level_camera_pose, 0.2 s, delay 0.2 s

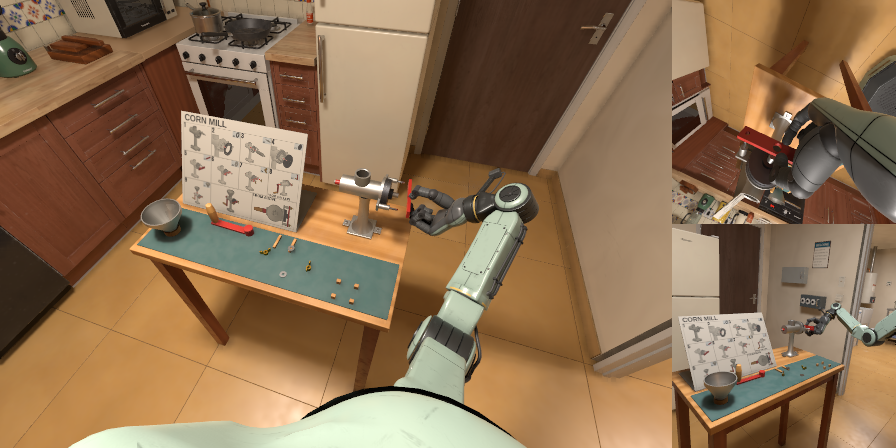R 190 576 587, -86 0 52, 0 100 0, 8, tips 25 37 129, 25 74 131, 8 55 75, -13 52 67. Base. Head 31 49. Camera 739, 0 75 66, 100 0 0
R548644397414500552500600500008t500500500i500500500m500500500r500500500 B500500500 E500500

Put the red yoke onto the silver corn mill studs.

R547644397416500554500600500000t502521489i502479487 E499500
